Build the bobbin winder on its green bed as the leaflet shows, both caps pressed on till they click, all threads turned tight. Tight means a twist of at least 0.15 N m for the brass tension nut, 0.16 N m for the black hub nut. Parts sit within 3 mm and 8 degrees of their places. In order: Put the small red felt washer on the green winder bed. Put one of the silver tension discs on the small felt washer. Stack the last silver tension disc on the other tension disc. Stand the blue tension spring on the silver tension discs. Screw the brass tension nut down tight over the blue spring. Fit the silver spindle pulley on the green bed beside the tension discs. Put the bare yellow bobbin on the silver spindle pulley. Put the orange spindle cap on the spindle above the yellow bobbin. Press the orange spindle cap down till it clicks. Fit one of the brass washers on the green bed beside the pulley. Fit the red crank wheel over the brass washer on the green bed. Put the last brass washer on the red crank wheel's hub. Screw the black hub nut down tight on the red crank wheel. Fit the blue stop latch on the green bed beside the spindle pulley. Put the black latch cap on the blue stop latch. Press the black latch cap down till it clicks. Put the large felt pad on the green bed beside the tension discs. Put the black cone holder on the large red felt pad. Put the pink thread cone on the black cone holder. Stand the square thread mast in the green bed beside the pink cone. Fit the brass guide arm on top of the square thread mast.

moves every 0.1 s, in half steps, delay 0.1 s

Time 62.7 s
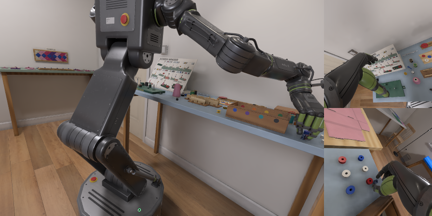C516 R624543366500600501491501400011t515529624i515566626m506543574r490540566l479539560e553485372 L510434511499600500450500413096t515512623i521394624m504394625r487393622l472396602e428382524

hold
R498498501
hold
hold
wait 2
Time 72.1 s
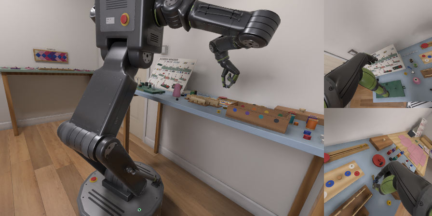C516 R589517457497599515595508471002t515534624i516557626m507545565r490541558l478541552e570464380 L510434512499600500450500413096t515512623i521394624m504394625r487393622l472396602e428382524

R471498546500472497500e516502528
R470498547499472496500e503546525
R455500564499462496500
R439500583498448494500
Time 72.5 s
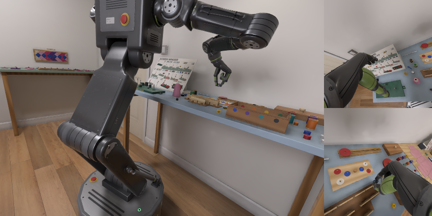C516 R582517467496599513600505493002t515534624i516557626m507545565r490541558l478541552e575464387 L511434512499600500450500413096t515512623i521394624m504394625r487393622l472396602e429382524

R426498593494442492500
R421498592494444492500
R417500590494444495500
R413500585494444495500e491546586
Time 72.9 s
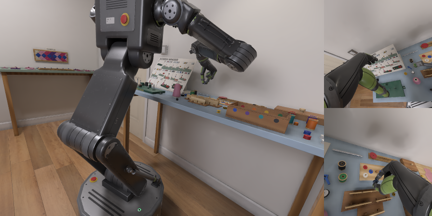C516 R568517484496600508595501530002t515534624i516557626m507545565r490541558l478541552e572484402 L510434512499600500450500413096t515512623i521394624m504394625r487393622l472396602e429382524

R410500580494446495500e489534587
R406500575495444496500e485530585
R402500573496442498500e483524582
R400500570497442500500e479520577
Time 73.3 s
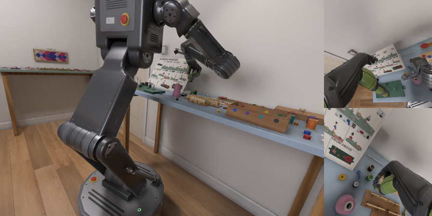C516 R546518504498600501570501571002t515534624i516557626m507545565r490541558l478541552e569493422 L510434512499600500450500413096t515512623i521394624m504394625r487393622l472396602e429382524

R396498568500442500500e477514574
R391500564500440500500e474510573
R386502561500440500500e470508574
R382500559501440502500e467506573
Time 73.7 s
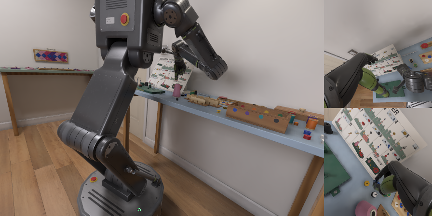C516 R523518519499600499532501595002t515534624i516557626m507545565r490541558l478541552e564496440 L510434512499600500450500413096t515512623i521394624m504394625r487393622l472396602e429382524

R378500556501440502500e461504575
R374502554501442502500e455500577
R370502550502444503500e448498578
R370502545502444503500e444494576
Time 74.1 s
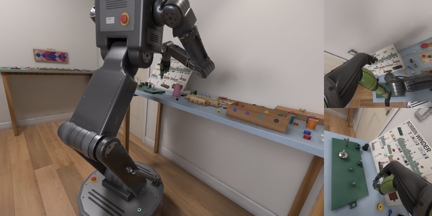C516 R496518531499600499487501599002t515534624i516557626m507545565r490541558l478541552e555497457 L510434512499600500450500413096t515512623i521394624m504394625r487393622l472396602e429382524

R378502539501450502500
R390504533501460502500
R408506523500468503500
R425510515500476503500
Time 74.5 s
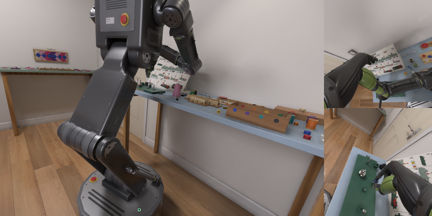C516 R470519539499600499453500588002t515534624i516557626m507545565r490541558l478541552e542495473 L510434512499600500450500413096t515512623i521394624m504394625r487393622l472396602e429382524

R447514512501484504500
R467518506501490502500
R486514501501494502500
R496506498
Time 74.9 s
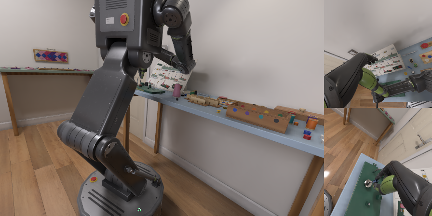C516 R460523541498600499443500582002t515534624i516557626m507545565r490541558l478541552e534494478 L510434512499600500450500413096t515512623i521394624m504394625r487393622l472396602e429382524

R500502497
hold
hold
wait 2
R500498497
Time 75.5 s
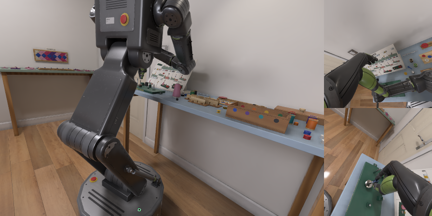C516 R460523541498600499443499582002t515534624i516557626m507545565r490541558l478541552e534495477 L510434512499600500450500413096t515512623i521394624m504394625r487393622l472396602e429382524

R502500496
hold
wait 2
R498498497
R495502496502500496500
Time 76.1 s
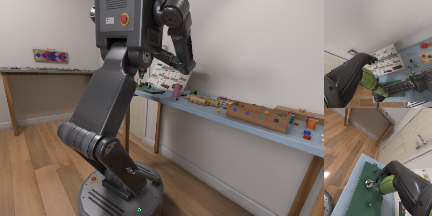C516 R460524541498600499443499582002t515534624i516557626m507545565r490541558l478541552e534495477 L510434512499600500450500413096t515512623i521394624m504394625r487393622l472396602e429382524

R495504496
R496504498502500496500
R499502498
R500502497
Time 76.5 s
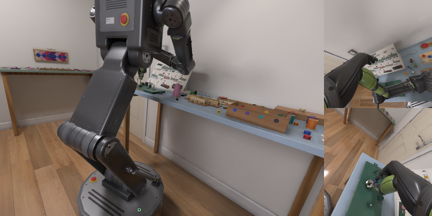C516 R459525541500600500443500582002t515534624i516557626m507545565r490541558l478541552e533495477 L510434512499600500450500413096t515512623i521394624m504394625r487393622l472396602e429382524

R500504497
R499506498
R499510498
R500498497
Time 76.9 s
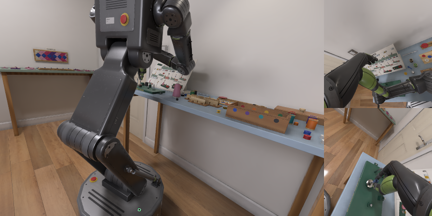C516 R459526541500600501443500582002t515534624i516557626m507545565r490541558l478541552e533496477 L510434512499600500450500413096t515512623i521394624m504394625r487393622l472396602e429382524

hold
hold
hold
hold
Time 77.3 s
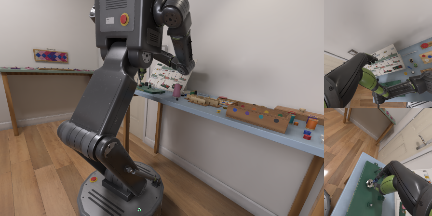C516 R459526541500600501443500582001t515535624i516557625m507545565r490541558l478541552e533496477 L510434512499600500450500413096t515512623i521394624m504394625r487393622l472396602e429382524

hold
R500498500498500504500t501505499i501496499r500501500l500500501
R504502502491500511500t501504499m500499501r500501501
R508506504486500518500m500499502r500500502l500500502
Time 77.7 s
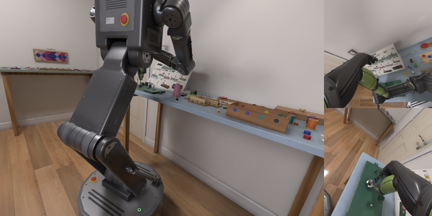C516 R459526541499600500443500582001t515535624i516557626m507545565r490542558l478541552e533496477 L510434512499600500450500413096t515512623i521394624m504394625r487393622l472396602e429382524

R507508503491500514500t500504499i500496499l501499502
R502508499m500500502
R499508496498500501500
R498506497i501496499r500500501
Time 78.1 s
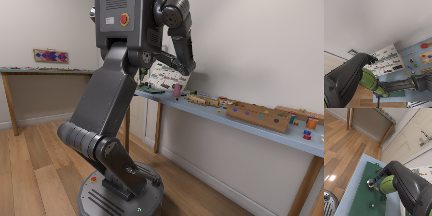C516 R460527541490599493443500582000t516536624i516556626m507544567r490542560l479540554e534497475 L510434512499600500450500413096t515512623i521394624m504394625r487393622l472396602e429382524

R498504497
R498504497i501495499
R500498497t500501500
R499496496i501495498m500500499r500500499
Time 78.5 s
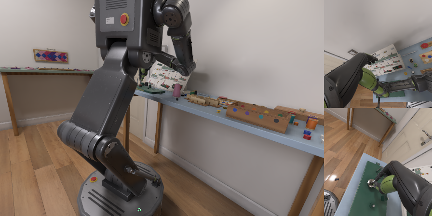C516 R460528541490599493443500582000t516538623i516555626m507544568r490541560l479540555e534497475 L510434512499600500450500413096t515512623i521394624m504394625r487393622l472396602e429382524

Rt500503500i501494498l500501499
hold
Rt500502499
Rm500500499
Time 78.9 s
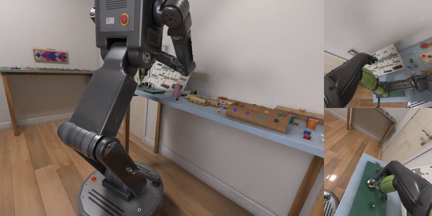C516 R460528541490599493443500582000t515539624i517555625m507544567r490541560l479541554e534497475 L510434512499600500450500413096t515512623i521394624m504394625r487393622l472396602e429382524

Rt500502499i501493498r499500499
Rt500503499i501492497
Rm500500499r500501499l500500499
Rt501503499r500501499
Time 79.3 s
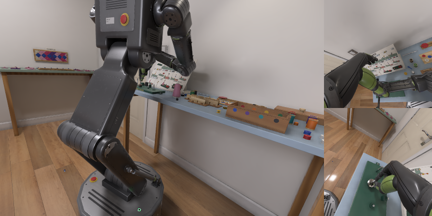C516 R460528541490599493443500582000t515539623i516555626m507544566r490541559l479541554e534497475 L510434512499600500450500413096t515512623i521394624m504394625r487393622l472396602e429382524

Rm500500499r500501499
Ri501493498
Rr500500499
hold
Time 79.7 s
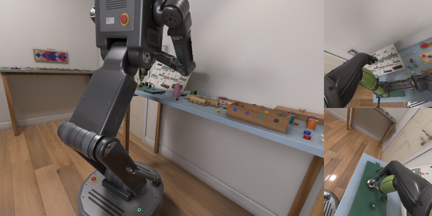C516 R460528542490599493443500582000t515540623i516554625m507544565r490542558l478541553e534497475 L510434512499600500450500413096t515512623i521394624m504394625r487393622l472396602e429382524

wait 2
Rt500502499i501495498
Rt500501500i500498500
Rt500499500i500501500
Rt500496500i500503500
R498496497t500494500i499506499r500500501
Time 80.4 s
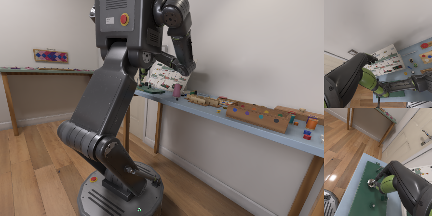C516 R460528541490599493443500582000t515539623i516556626m507544565r490542558l478541553e534497475 L510434512499600500450500413096t515512623i521394624m504394625r487393622l472396602e429382524

Rt500490501i499512499m500499504r500500503l500500502
Rm500499505r500500504l500500503
Ri500505500r500500504l500499503
Rr500500502l500500503
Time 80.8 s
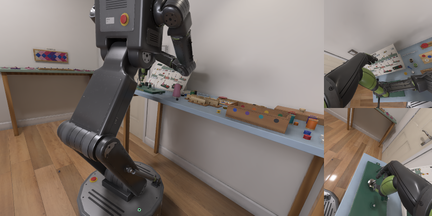C516 R460528541490599492443500582010t515530624i515566625m507543569r490542560l478541554e534497475 L510434512499600500450500413096t515512623i521394624m504394625r487393622l472396602e429382524

Rt500499500i500499500m499500502r500500502l500500502
R500494497r500500502l500500502
R500482497m500500502
R503470493m500500502r500499501
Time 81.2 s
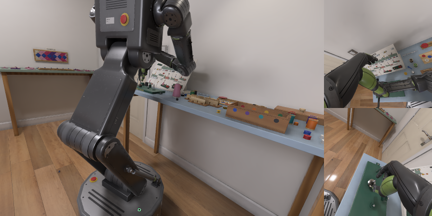C516 R460527541490599493443500582012t515528624i515567625m506543571r490542564l478540558e534497475 L510434512499600500450500413096t515512623i521394624m504394625r487393622l472396602e429382524

R511462477502494499500m500500502r500499501
R524460458503488498500m500501502l501499501
R540466432504482495500r500499501
R549472410504474495500
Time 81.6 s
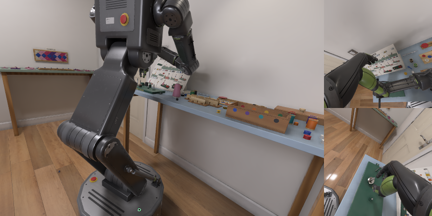C516 R464519535492599494438499578012t515528624i515567625m506543573r490541565l478540559e538495474 L510434512499600500450500413096t515512623i521394624m504394625r487393622l472396602e429382524

R555476398504470495500
R555480396504468495500r500500501
R551484404504470495500
R547488414502474496500
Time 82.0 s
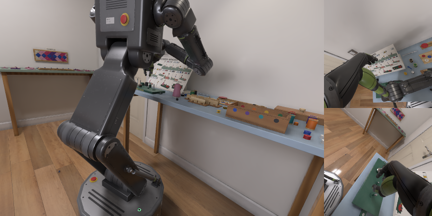C516 R476515514497600497422499563012t515528624i515567625m506544574r490540566l479539559e554494463 L510434512499600500450500413096t515512623i521394624m504394625r487393622l472396602e429382524

R539492427500480497500
R529498442502484499500
R519508459502490499500
R511514475499494498500
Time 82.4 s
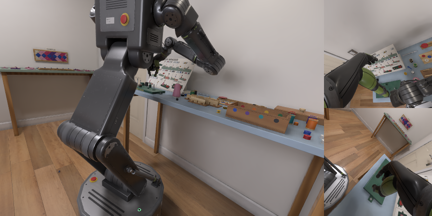C516 R485514499499600500414499551012t515528624i515567625m506544574r490540566l479539559e565491450 L510434512499600500450500413096t515512623i521394624m504394625r487393622l472396602e429382524

R505510489499496498500
R500506497
R497502500
hold
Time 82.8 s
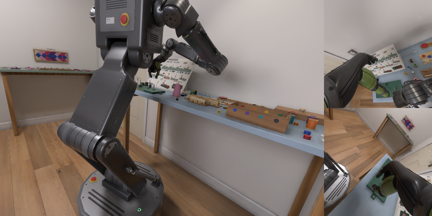C516 R486516497499600500413500549012t515528624i515567625m506544574r490540566l479539559e566491446 L510434512499600500450500413096t515512623i521394624m504394625r487393622l472396602e429382524

hold
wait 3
R496498501
hold
hold
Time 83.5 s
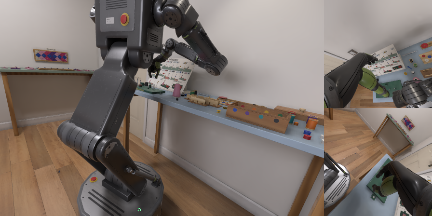C516 R486516497499600499413500549012t515528624i515567625m506544574r490540566l479539559e566491446 L510434512499600500450500413096t515512623i521394624m504394625r487393622l472396602e429382524

hold
B499503499
B496511495
B492521490
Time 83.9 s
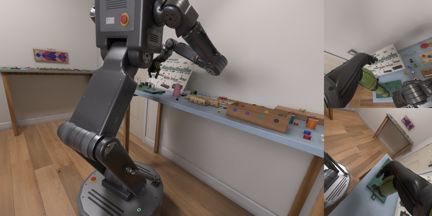C516 R486516497499600499413500549012t515528624i515567625m506544574r490540566l479539559e566491446 L510434512499600500450500413096t515512623i521394624m504394625r487393622l472396602e428382524

B488531486
B485541482
B482549478
B480554475
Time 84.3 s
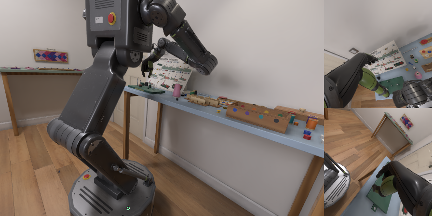C516 R474516498499600500415500553012t515528624i515567625m506544574r490540566l479539559e552491445 L500434512499600500447500415096t515512623i521394624m504394625r487393622l472396602e417382528

B478558473
B478561472
B478561472
B478560473
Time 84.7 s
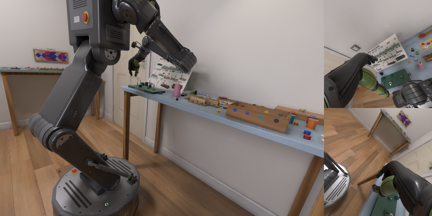C516 R449516502499600500420500560012t515528624i515567625m506544574r490540566l479539559e526491441 L476434513499600500439500421096t515512623i521394624m504394625r487393622l472396602e399382535

B479557474
B481551477
B484544480
B487536484
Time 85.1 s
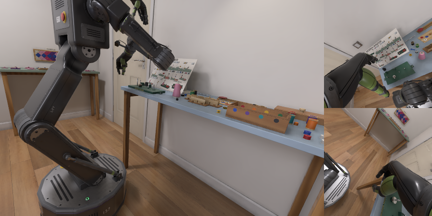C516 R428516507500600499425500566012t515528624i515567625m506544574r490540566l479539559e500491440 L455434516500600500433500425096t515512623i521394624m504394625r487393622l472396602e381382544

B490526488
B494516492
hold
hold
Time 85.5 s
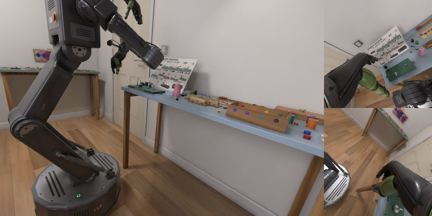C516 R420516510500600499427500569012t515528624i515567625m506544574r490540566l479539559e487491440 L447434518500600500431500428096t515512623i521394624m504394625r487393622l472396602e372382549

hold
hold
hold
hold
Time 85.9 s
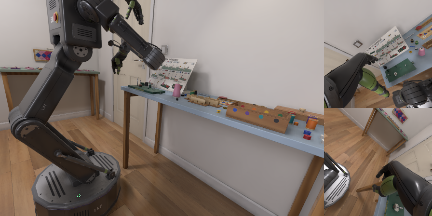C516 R421516509499600500427500569012t515528624i515567625m506544574r490540566l479539559e487491441 L449434517499600500431500428096t515512623i521394624m504394625r487393622l472396602e372382549

hold
hold
hold
hold
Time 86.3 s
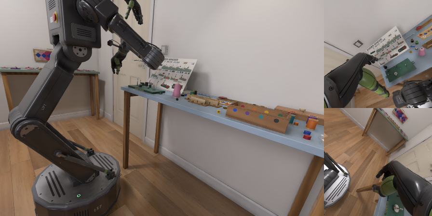C516 R421516510499600500427500569012t515528624i515567625m506544574r490540566l479539559e487491441 L448434518499600500431500428096t515512623i521394624m504394625r487393622l472396602e372382549

R497498500 Li499500500m500508500r500503501
Li497500500m500530494r500525500l501510505
Li495500500m501552474r501555484l504540505
Li495500500m502550454r502558458l507562483
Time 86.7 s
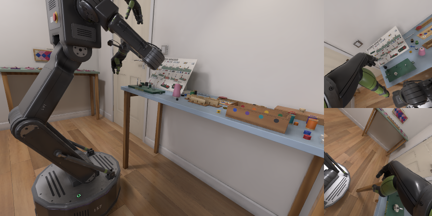C516 R421516510499600500427500569012t515528624i515567625m506544574r490540566l479539559e487491441 L448434518499600500431500428091t515512623i519394624m504417622r487411622l473403606e372382549

Lm502528458r502535448l506550456
Lr501511464l503522457
Ll500501478
Lr501500496l500499494
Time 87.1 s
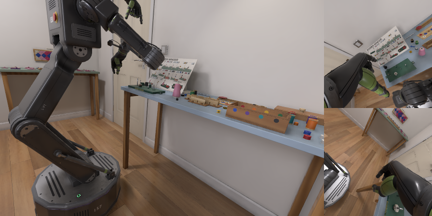C516 R421516510499600500427500569012t515528624i515567625m506544574r490540566l479539559e487491441 L448434518499600500431500428072t515512623i515395624m506456575r490460569l479462565e372382549

Ll501500498
Lr500500499l501500498
L495500504497498500500
L495508514493494500500l500500498
L493520525486488501500
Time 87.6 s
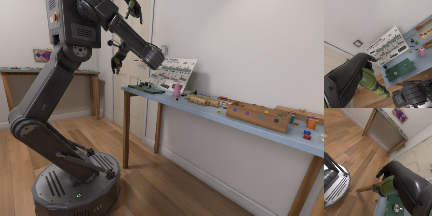C516 R421516510499600500427500569012t515528624i515567625m506544574r490540566l479539559e487491441 L448434518499600499432499427072t515512623i515395624m506457575r490460566l479461561e372382549

L490530537478480504500l500500499e498534546
L486542549472472506500e496546560
L482556560466466507500e488556565
L475572565463460510500e480568571
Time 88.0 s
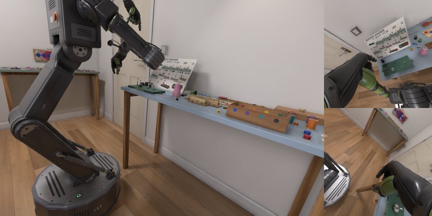C516 R421516510499600500427500569012t515528624i515567625m506544574r490540566l479539559e487491441 L446442526498598481446483418072t515512623i515395624m506457575r490460566l479461560e371389558

L467586566459454512500e475582575
L455600567456450517500e467592573
L443612564456444522500e459600569
L432622557457440526500e450606561
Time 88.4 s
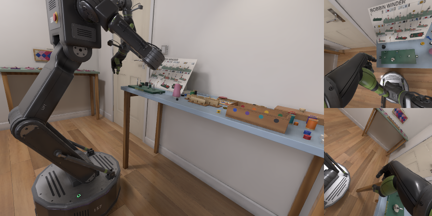C516 R421516510499600500427500569012t515528624i515567625m506544574r490540566l479539559e487491441 L438463540501587450480451415072t515512623i515395624m506457575r490460566l479461560e365406574

L421628548459438532500e442606549
L407632535461438535500e433604537
L398628522464440539500e424598525
L390622508467442543500e423590514
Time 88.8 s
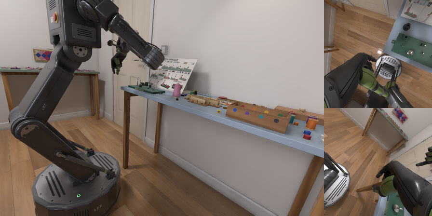C516 R420516510499600500427500569012t515528624i515567625m506544574r490540566l479539559e487491441 L420490548512569428532429437072t515512623i515395624m506457575r490460566l479461560e351429586

L387610498473444544500e422578505
L385598487476448545500e422566495
L389582479477454544500e427554488
L395568475483460542500e432542485
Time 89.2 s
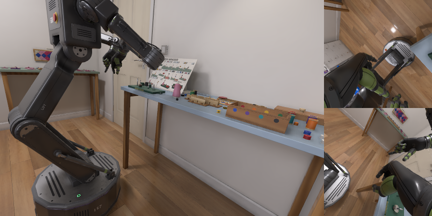C516 R420516510499600500427500569012t515528624i515567625m506544574r490540566l479539559e487491441 L395513547522558422574437475072t515512623i515395624m506457575r490460566l479461560e333447586

L406552472485466538500e441530483
L421538473489472533500e451524484
L439526477492480526500
L457516482494486519500
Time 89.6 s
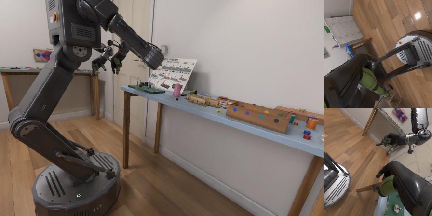C516 R420516510499600500427500569012t515528624i515567625m506544574r490540566l479539559e487491441 L376524541527556422591458501072t515512623i515395624m506457575r490460566l479461560e319454583

L477508489497492510500
L491502494498498504500
hold
hold
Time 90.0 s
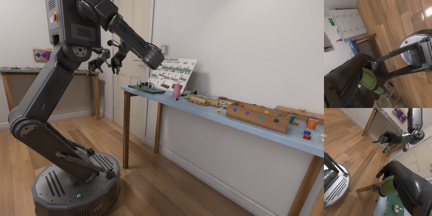C516 R420516510499600500427500569012t515528624i515567625m506544574r490540566l479539559e487491441 L372526539527556421593465507072t515512623i515395624m506457575r490460566l479461560e316455581

hold
hold
hold
L502496496
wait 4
L499500498503500500500
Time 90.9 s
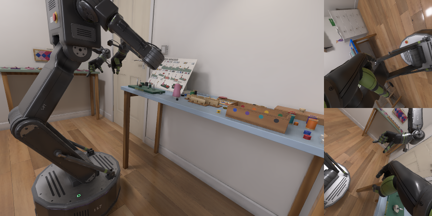C516 R420516510499600499427500569012t515528624i515567625m506544574r490540566l479539559e487491441 L372526539527556421593465507072t515512623i515395624m506457575r490460566l479461560e316455581

L497508500504498502500
L498524504506492505500
L496542508510488510500e503520498
L491560511515484514500e505528496
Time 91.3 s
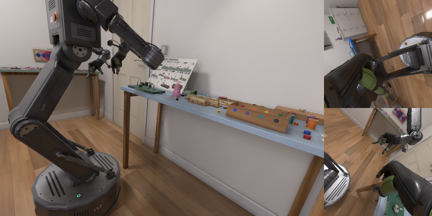C516 R420516510499600500427500569012t515528624i515567625m506544574r490540566l479539559e487491441 L372530540528559425594467509072t515512623i515395624m506457575r490460566l479461560e316456581

L486576515519480516500e504532495
L477588516521478519500e504538492
L469600515526476523500e505544489
L458612513530474525500e503544488
